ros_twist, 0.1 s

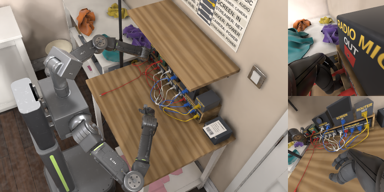R 428 -125 128, -21 86 -47, 91 0 -41, 18, tips 12 24 105, 20 55 105, 5 54 106, -8 34 56, -18 33 50. L 712 279 27, 48 -16 -86, 6 -98 21, 3, tips 16 -27 91, 16 -48 92, 6 -38 53, -8 -36 47, -18 -35 43. Base. Camera -57 -892 1395, 33 52 -78, 87 -49 4

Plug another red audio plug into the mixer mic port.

right_twist: {linear: {x: 0.000, y: 0.000, z: 0.000}, angular: {x: 0.00, y: 0.00, z: 0.00}}
right_gripper: {position: 0.018}
right_thumb: {thumb_x: 0.000, thumb_y: 0.000, thumb_z: 0.000}
right_index: {index_x: 0.000, index_y: 0.000, index_z: 0.000}
right_middle: {middle_x: 0.000, middle_y: 0.000, middle_z: 0.000}
right_ring: {ring_x: 0.000, ring_y: 0.000, ring_z: 0.000}
right_little: {little_x: 0.000, little_y: 0.000, little_z: 0.000}
left_twist: {linear: {x: 0.000, y: 0.000, z: 0.000}, angular: {x: 0.00, y: 0.00, z: 0.00}}
left_gripper: {position: 0.007}
left_thumb: {thumb_x: -0.002, thumb_y: 0.014, thumb_z: 0.000}
left_index: {index_x: -0.009, index_y: -0.006, index_z: -0.001}
left_middle: {middle_x: 0.000, middle_y: 0.000, middle_z: 0.000}
left_ring: {ring_x: 0.000, ring_y: 0.000, ring_z: 0.000}
left_little: {little_x: 0.000, little_y: 0.000, little_z: 0.000}
cmd_vel: {linear: {x: 0.000, y: 0.000}, angular: {z: 0.00}}
